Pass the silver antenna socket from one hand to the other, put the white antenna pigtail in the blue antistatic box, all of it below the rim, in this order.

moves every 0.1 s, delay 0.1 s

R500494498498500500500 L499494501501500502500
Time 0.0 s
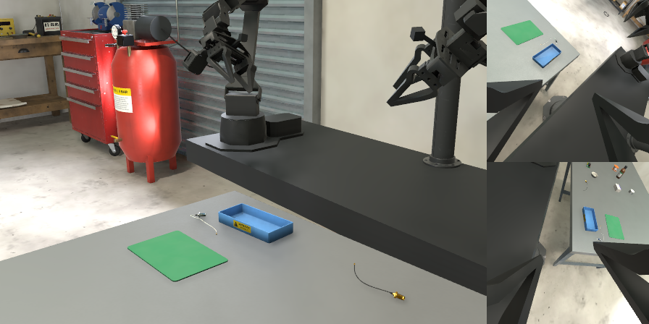C517 R499550546530570435443459429066 L561541464440569541536478590066

R499494495499499502500
R498494490500497504500
R496495482503493508500
R494496474505489513500
R490501464508485518500
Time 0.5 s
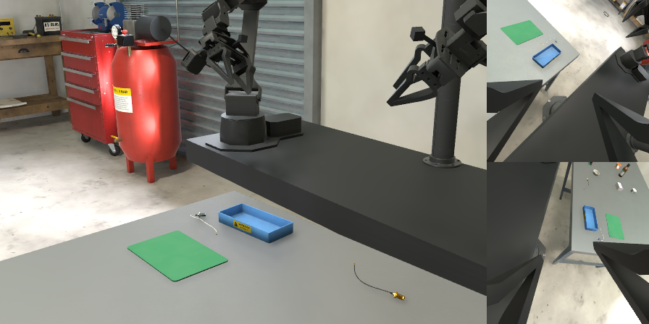C517 R498550543529573438447459426066 L561541464440569541536477590066

R485505454511481523500
R480511447513480527500
R477515443514480530460
R477518440514481531460
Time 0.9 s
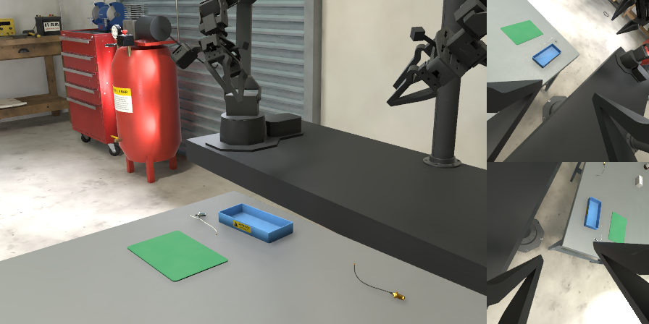C517 R493556528517589457477462411048 L561541464440569541536477590066

R479520438513483531475
R480522438512484531500
R482523439511486531500
R483525441509488531500
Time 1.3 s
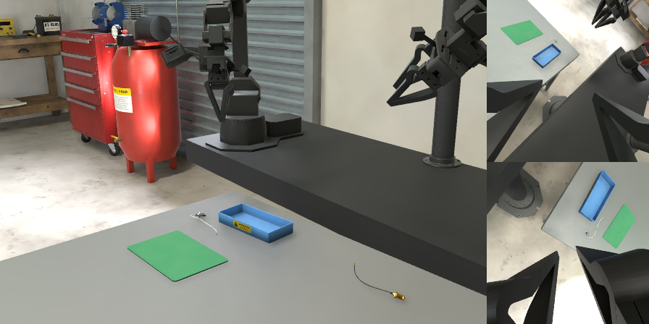C517 R486565509493596474505474404023 L561541464440569541536477590066

R486528443508489531500
R489529447506490529500
R491528453505492527500
R493525461503494522500
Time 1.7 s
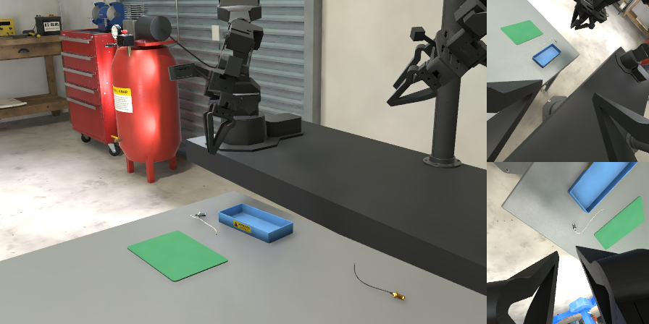C517 R482578493465592482522489403023 L561541464440569541536477590066

R494521469501495517500
R495516478499497511500
R494512487499498507500
R496505492
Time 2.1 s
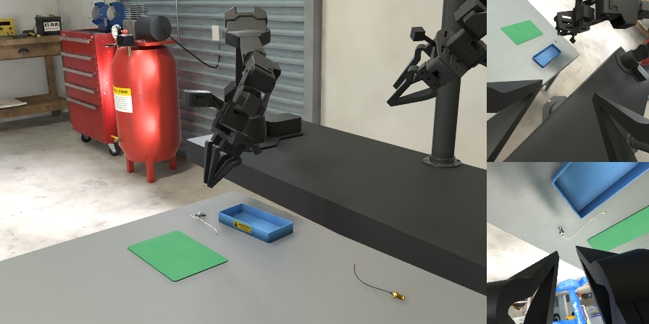C517 R481587487453587484527496404023 L561541464440569541536477590066

hold
R499493495
hold
hold
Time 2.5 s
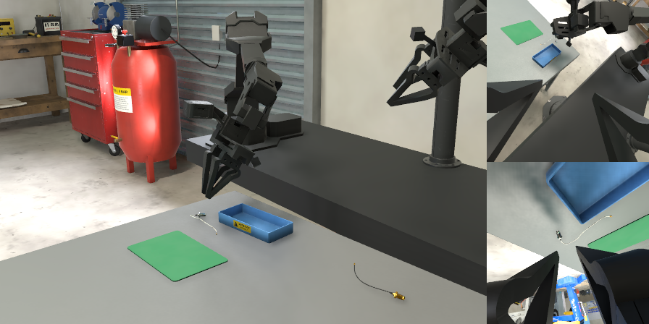C517 R480589486452586484528497404023 L561541464440569541536477590066

R497491497498502500500
R493492498499504500500
R490496497500505500500
R486504496499505501500
R485512497499504501500
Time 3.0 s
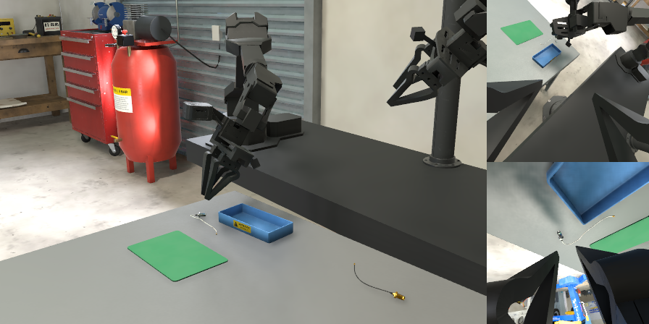C517 R478591487451586487525500403023 L561541464440569541536477590066

R486516498499503501500
R489513499499501501500
R492509499
R495504499
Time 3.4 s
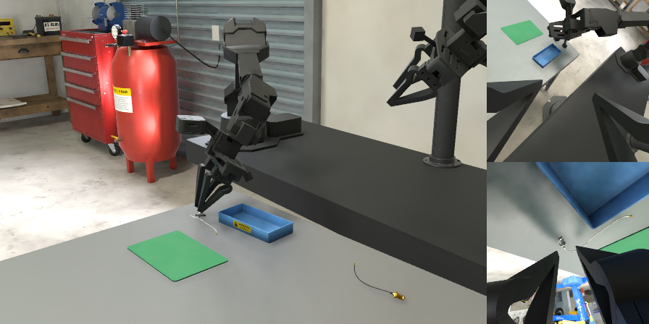C517 R476597487451586489523501403023 L561541464440569541536477590066

R496499498
hold
hold
hold
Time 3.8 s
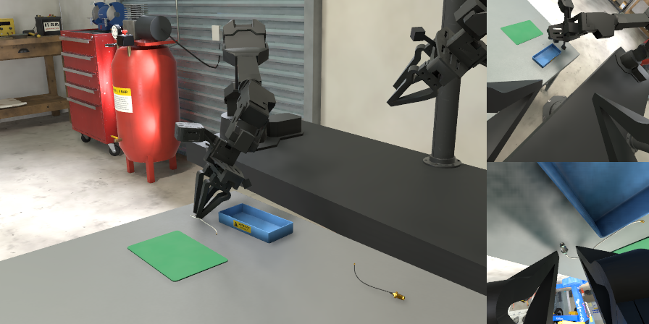C517 R475599487451586489523501403024 L561541464440569541536477590066

R497494498499501500476
hold
hold
hold
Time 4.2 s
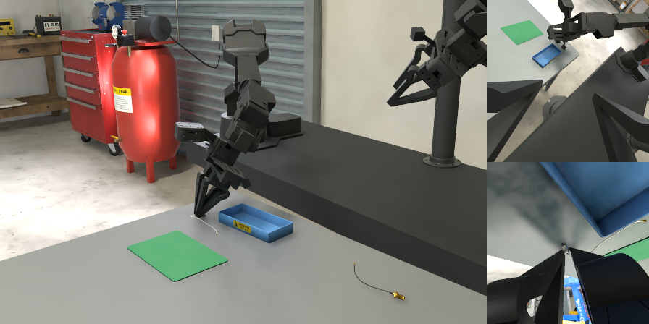C517 R475599487450586489523501403008 L561541464440569541536477590066

R497491497498500500500 L498493500500500502500
R498479494496500500500 L494491501500500503500
R500466492494501498500 L489489502499501504500
R503457492492503493500 L483485503497502505500
R507452492490505487500 L477482503495503507500
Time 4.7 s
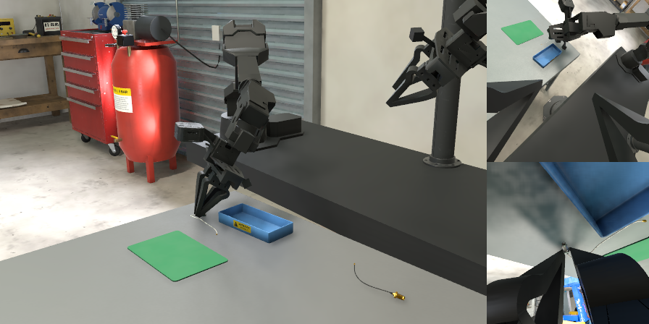C517 R476598487451587490522501403008 L560541464440569541537478591066

R511450491487508479500 L470480503493504509500
R516451491485511473500 L464479503492505511460
R521453488484512469500 L459479503491505511460
R525452486483513467500 L455480503490506512460
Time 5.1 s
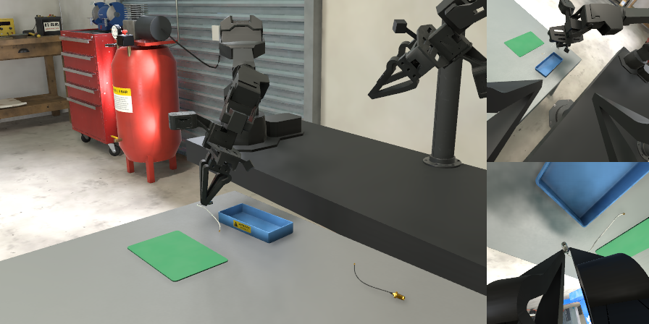C517 R480592486471595487513491401008 L551538465437568538542489590042

R527449483482513465500 L454482504490506511487
R527444482481513465500 L453484506490506512500
R525438481481513465500 L453485506490505511500
R522434481481513465500 L453487507490505511500
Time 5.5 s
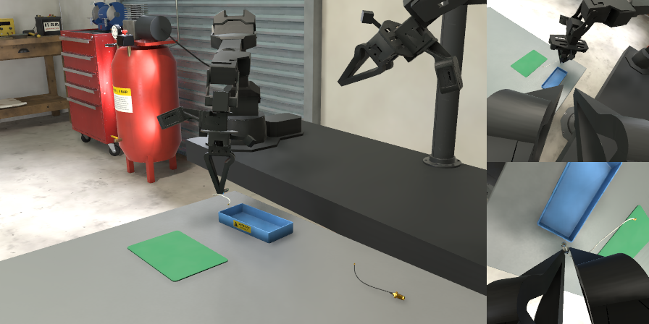C517 R489585483505597477492478403008 L537536465433566534548503588015

R521432482482513465500 L453489508490505511500
R518430483483513466500 L453492508491505510500
R515428484484513467500 L454495509492504510500
R512427485484512469500 L457497509493504509500
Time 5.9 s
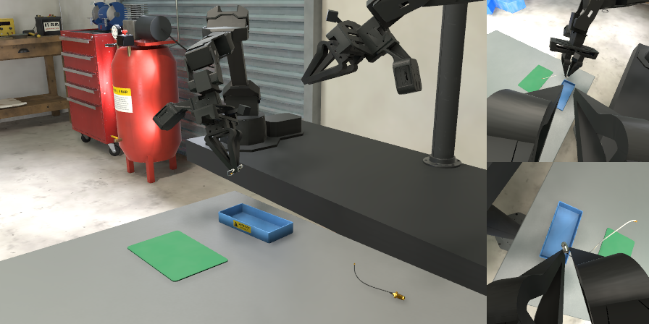C517 R497570478539583460466473410008 L521536467429564530552518584015

R508428488485511472500 L462499509495503508500
R504431490486510475500 L468500509496503506500
R501439494488508480500 L474500509498502505500
R500446496489507484500 L480498509
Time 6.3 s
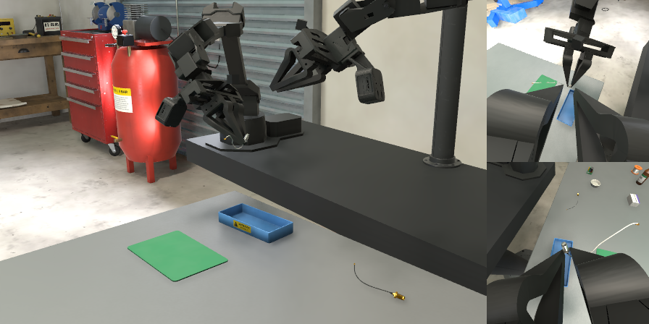C517 R499557474554567449450476417008 L512540469428563528553524581015

R499455498491505489500 L485496507
R500461499493504492500 L490493506
L493490504
hold
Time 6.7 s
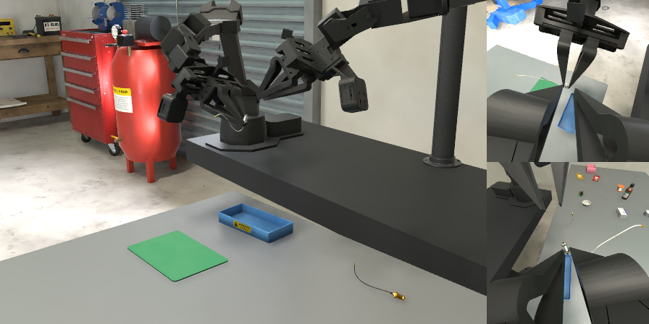C517 R499551473559557443443479420008 L508542470428563528553525581015

hold
hold
hold
hold
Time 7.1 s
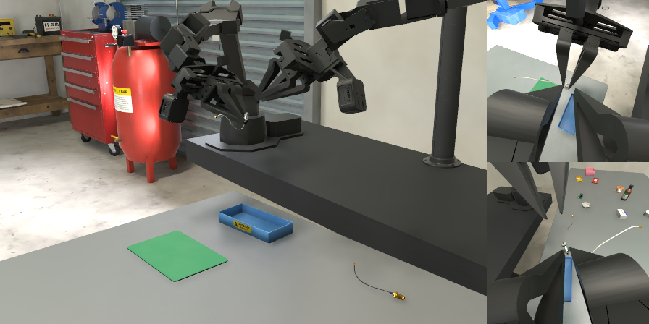C517 R500551473560557443443480420008 L508543470428563528553525581015

hold
hold
hold
hold
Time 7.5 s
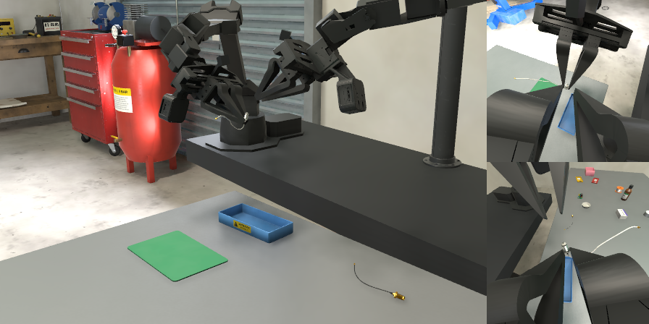C517 R500551473560557443443480420008 L508543470428563528553525581015

hold
hold
hold
R499477501 L496493501
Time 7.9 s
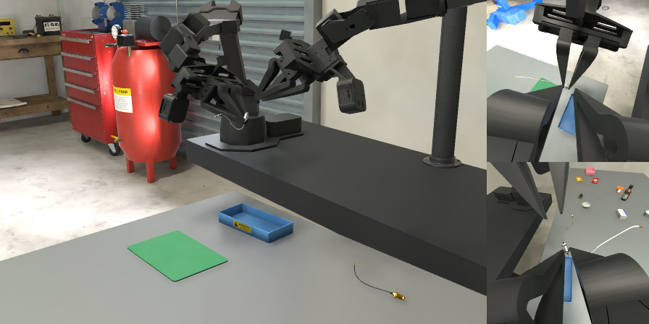C517 R500551473560557443443480420008 L508543470428563528553525581015

R499480501 L493499500502501503500
R499480501496500500500 L489502500502501503500
L485504500503501503500
L485504501
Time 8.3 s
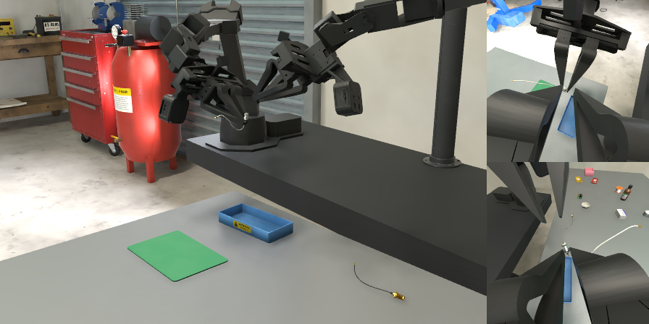C517 R500551473560556443443480421008 L506544471427562530554525580015

L486502503503501503500
R498479500 L488497504
L490493504
hold
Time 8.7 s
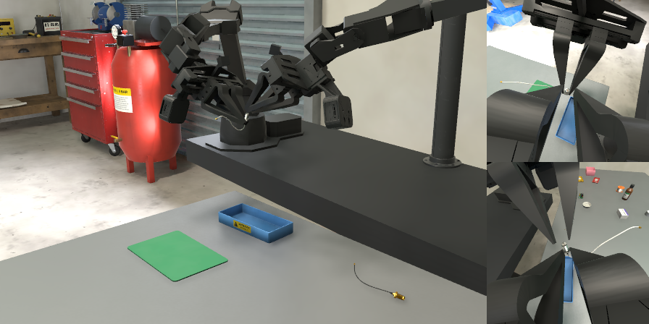C517 R500551473560556443443480420008 L503548472428562532556524580015

hold
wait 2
L495488500
L495488499
L494488498
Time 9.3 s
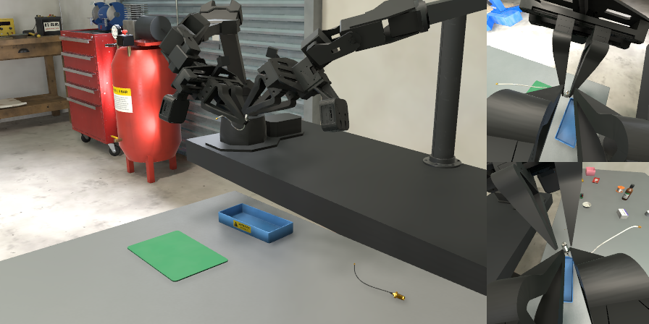C517 R500551473560556443443480420008 L502549472428561532555524580015

hold
hold
L495488498500499504485
hold
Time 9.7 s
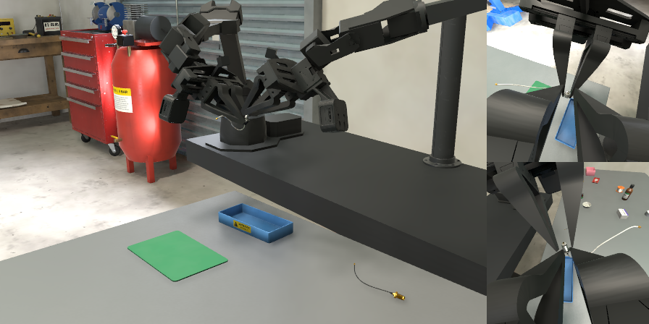C517 R500551473560556443443480420008 L502549472428561532555523580015

hold
hold
L496488498501499503500
hold
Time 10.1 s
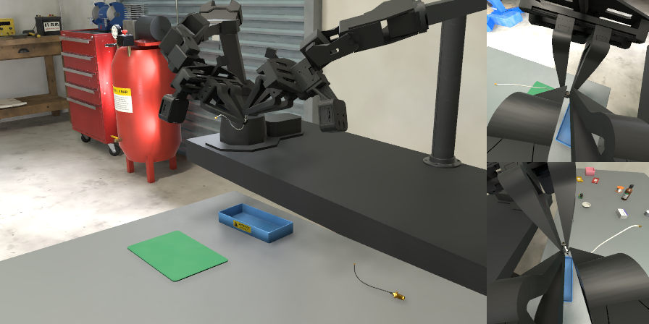C517 R499551473560556443443480420008 L502549472427561532555524580005

hold
R499480500495500501510
R499480500495500501507
hold
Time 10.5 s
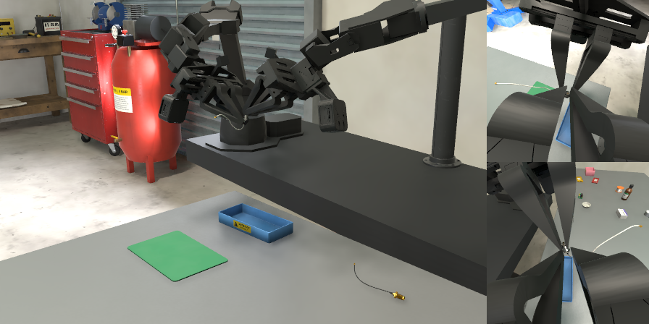C517 R499551473560556443443480420017 L502549472427561532555524580005

hold
R497479503
R492476508
R484474517 L497491500498501503500
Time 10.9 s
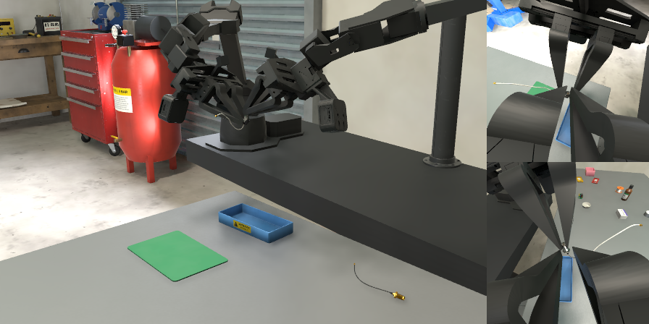C517 R499551473560556443443480420015 L502549472427561532555524580005

R474469529 L500497502494504502500
R470466540495501500509 L503507505485511502500
R472466549 L507518507475519502500
R480468549496501500500 L510529508464527502500
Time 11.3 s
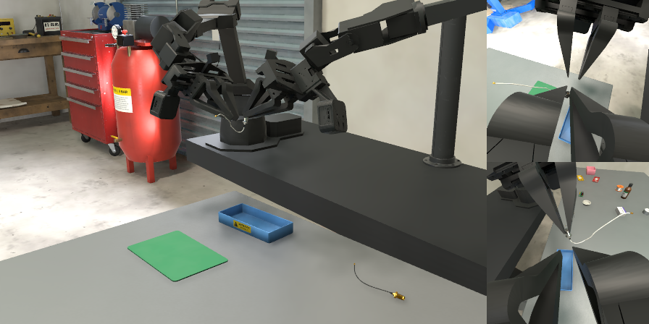C517 R492549481560556443443480420024 L502551472429564530560532573005

R489471541 L512536506456532501500
R497474529 L513541503451537500500
R500478517 L513541500449539500500
L511539497448541500500
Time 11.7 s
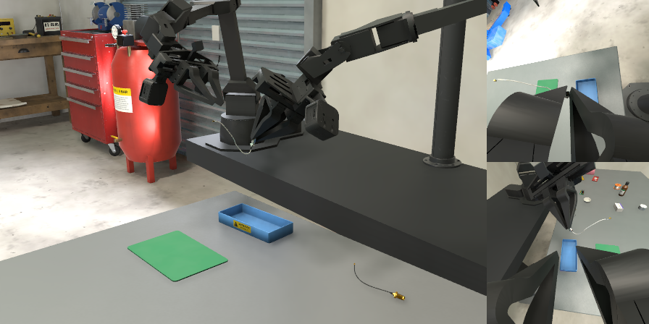C517 R488546493560556443443480421024 L506564473439576520579556526005

L510536494448542499500
L509532493449542498500
L507528491451541497500
L504524491456537498500
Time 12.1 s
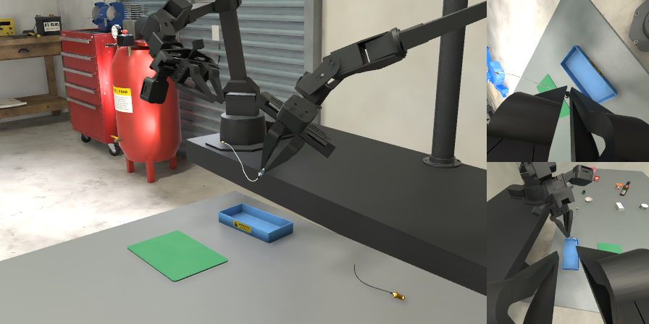C517 R488546494560556443443480420024 L510577471446584500576549456005

L502520493462532498500
L500515495471525499500
L499511498480518499500
L499506500488511500500
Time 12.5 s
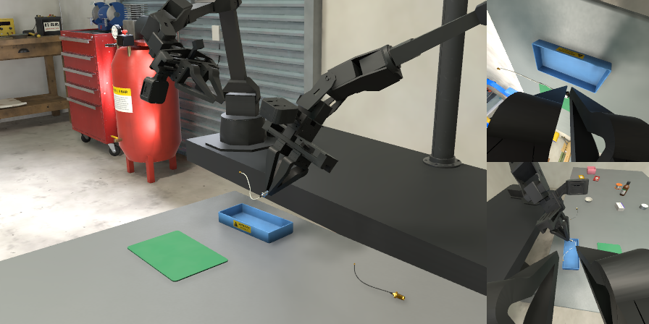C517 R488546494560556443443480420024 L511585469446583485555521419005

L499502501
hold
hold
hold
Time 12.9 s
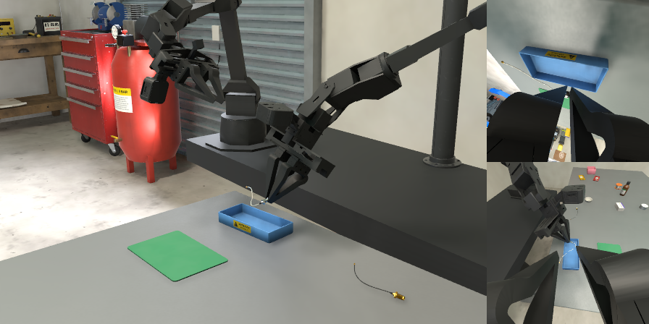C517 R488546494560556443443480420024 L511587469446582482550514415005

hold
hold
hold
hold
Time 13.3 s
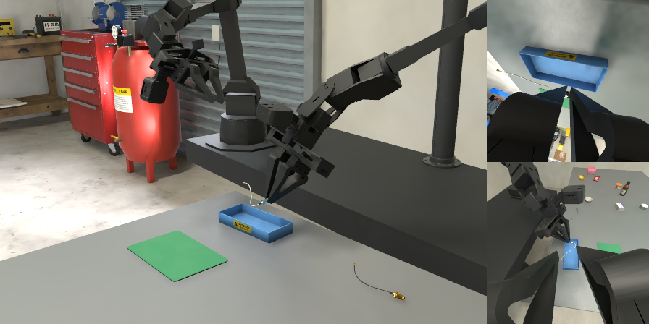C517 R488546494560556443443480420024 L511587469446582482550514415005

hold
hold
hold
hold
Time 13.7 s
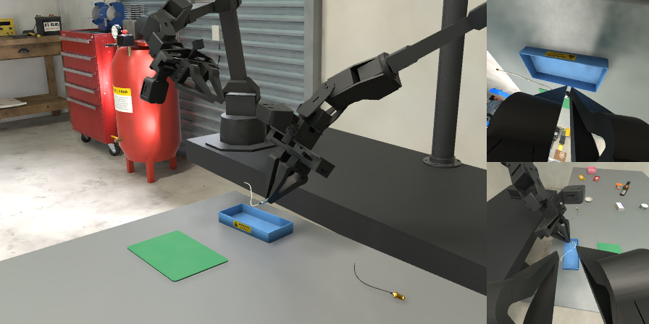C517 R488546494560556443443480420024 L511587469446582482550514415005

hold
hold
hold
hold
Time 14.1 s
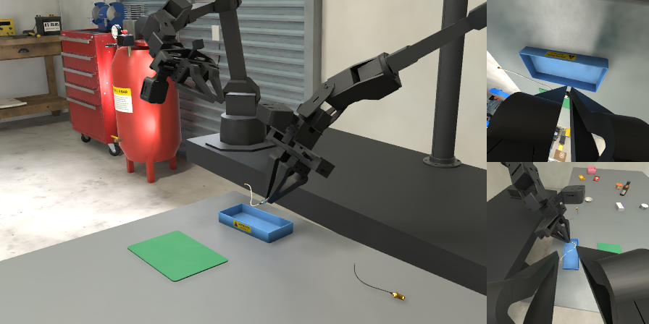C517 R488546494560556443443480420024 L511587469446582482550514415005

hold
hold
L497496499499500500500
L496497495499498499500
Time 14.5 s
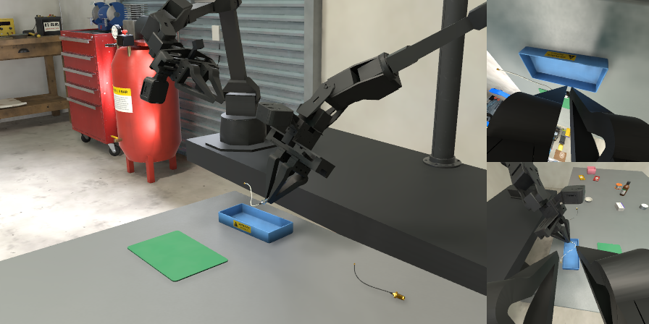C517 R488546494560556443443480420024 L511587468446582482550514415005

L496502492498496498500
L495505491498494498500
L495510493498493499500
L494512497499494501500
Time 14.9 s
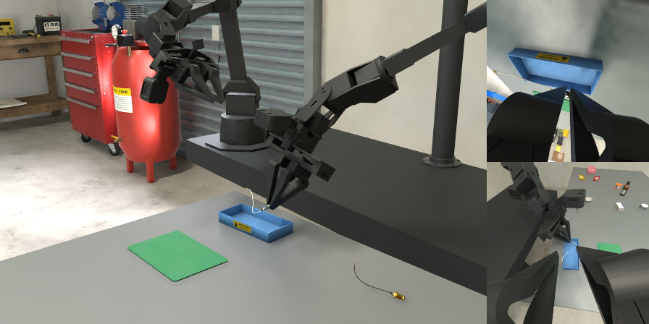C517 R488546494560556443443480420024 L511591466451584476555508417005

L494513498500498501500
L495512498500502501500
L496508497500504501500
L497505495
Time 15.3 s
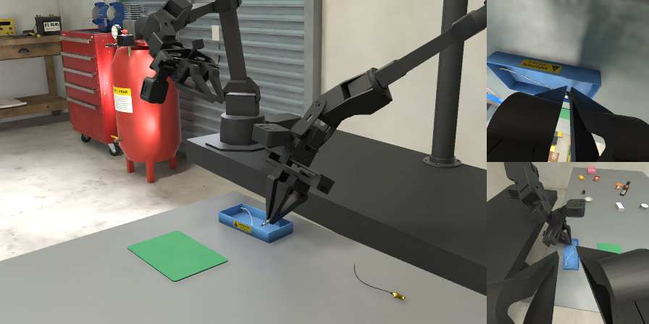C517 R488546494560556443443480420024 L511596466452584476556508417005

hold
hold
hold
L498497499500501501500
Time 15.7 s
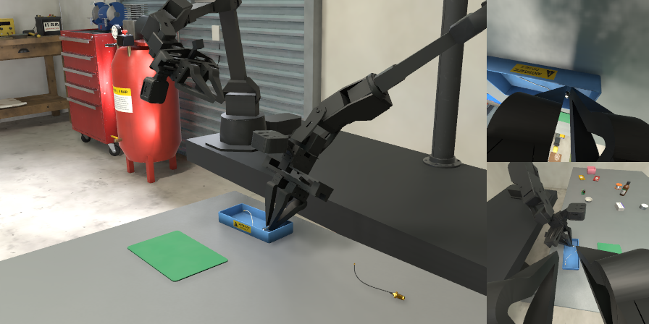C517 R488546494560556443443480420024 L511598465452584476555508417005

hold
hold
hold
hold
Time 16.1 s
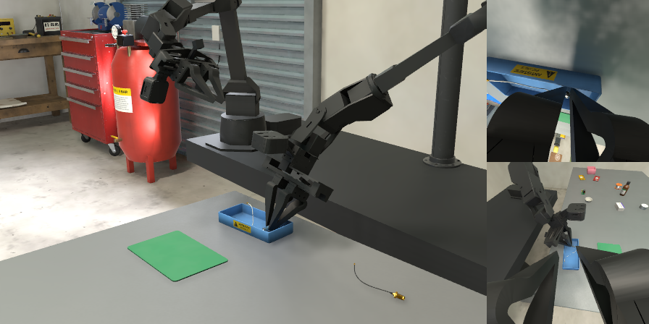C517 R488545494560556443443480420024 L511598465452584476554508416005

hold
hold
hold
hold
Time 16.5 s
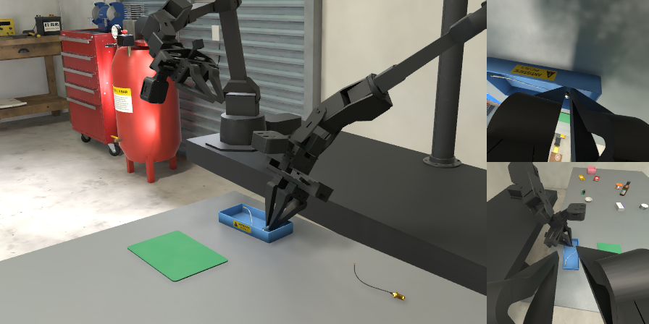C517 R488545494560556443443480420024 L511598465452584476554508416005

hold
hold
hold
hold
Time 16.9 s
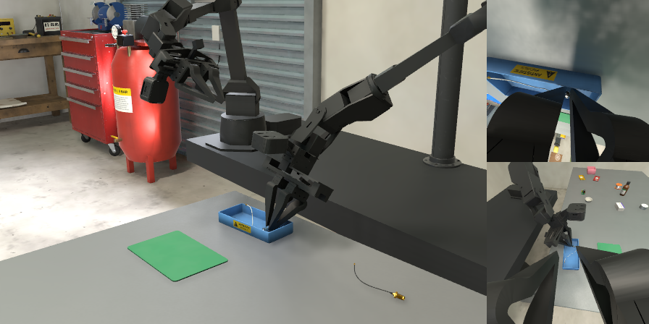C517 R488545494560556443443480420024 L511598465452584476554508416005

hold
hold
hold
hold
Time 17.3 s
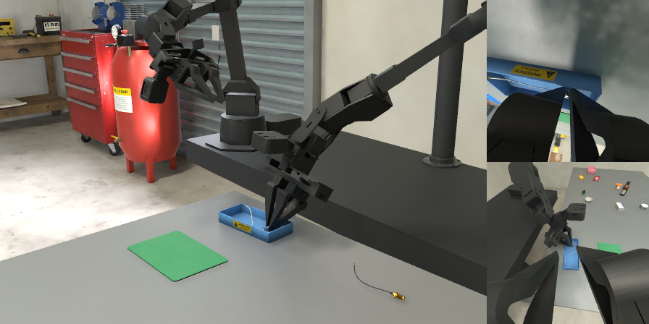C517 R488545494560556443443480420024 L511598465452584476554508416005

L498496498500500501510
L498496498500500501507
L498496498500500501500
hold
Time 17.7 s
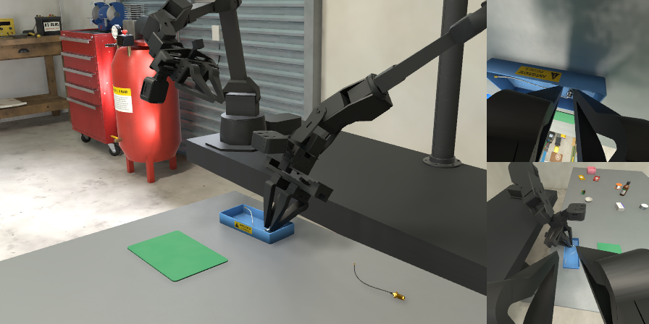C517 R488545494560556443443480420024 L511598465451584476554508416012

L498492499
L496481499501500503500
L498469500502500504500
L505459500502500504500
